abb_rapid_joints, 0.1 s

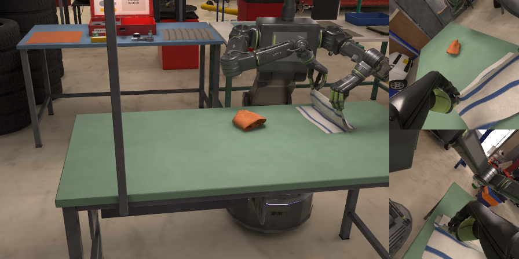R joints 80 17 -73 117 87 -70 0, 299 90 904, 1 0 -100, -15 99 0, 0, tips 14 40 125, 22 51 126, 4 52 126, -13 47 122, -27 49 109. L joints 71 34 -51 83 93 -86 -39, 523 122 901, -1 1 -100, -13 99 1, 0, tips 16 -40 124, 21 -53 126, 4 -50 125, -13 -47 122, -28 -48 109. Torso joints 307. Base. Camera 2077 -470 1529, -90 1 -43, 1 100 1
T_ROB_R: MoveAbsJ [79.9,16.6,-73.1,116.7,87.0,-69.8,-0.3], vmax, fine, tool0;
T_ROB_R: g_MoveTo 0.0;
T_ROB_R: Set_thumb [14.4,39.8,124.7];
T_ROB_R: Set_index [21.7,50.5,125.7];
T_ROB_R: Set_middle [3.6,52.3,125.5];
T_ROB_R: Set_ring [-12.9,47.1,122.3];
T_ROB_R: Set_little [-27.2,48.7,109.3];
T_ROB_L: MoveAbsJ [70.6,33.7,-51.4,82.7,93.3,-86.1,-38.9], vmax, fine, tool0;
T_ROB_L: g_MoveTo 0.0;
T_ROB_L: Set_thumb [15.7,-39.9,123.7];
T_ROB_L: Set_index [20.8,-52.6,126.1];
T_ROB_L: Set_middle [3.7,-50.2,124.6];
T_ROB_L: Set_ring [-12.6,-47.0,121.8];
T_ROB_L: Set_little [-27.9,-48.4,109.3];
Set_torso [306.9];
Set_base [0.0,0.0,0.0];

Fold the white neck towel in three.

T_ROB_R: MoveAbsJ [77.0,20.9,-74.1,119.1,85.8,-68.8,-2.9], vmax, fine, tool0;
T_ROB_R: Set_thumb [20.2,78.6,103.2];
T_ROB_R: Set_index [18.4,28.6,114.7];
T_ROB_R: Set_middle [4.8,40.8,119.5];
T_ROB_R: Set_ring [-12.7,46.4,122.0];
T_ROB_R: Set_little [-27.1,48.7,109.3];
T_ROB_L: MoveAbsJ [68.9,31.3,-52.6,82.2,90.9,-83.4,-38.5], vmax, fine, tool0;
T_ROB_L: Set_thumb [19.8,-74.2,104.4];
T_ROB_L: Set_index [19.2,-29.7,114.9];
T_ROB_L: Set_middle [4.8,-40.5,119.4];
T_ROB_L: Set_ring [-12.6,-46.9,121.8];
T_ROB_L: Set_little [-27.8,-48.4,109.3];
Set_base [-0.1,-0.1,0.0];
